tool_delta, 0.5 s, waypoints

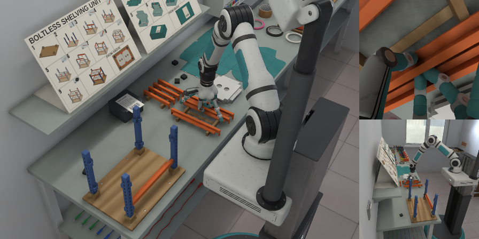R 129 1375 1489, -1 100 0, 55 0 83, 13, tips 0 -17 147, 107 -35 134, 7 12 144, -6 12 144, -107 -35 135. Base. Camera 1417, 1 70 72, 100 -1 0

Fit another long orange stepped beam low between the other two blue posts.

R500500488500500500487t500528480i490503507m489482486r511482486l509503506 B500500500
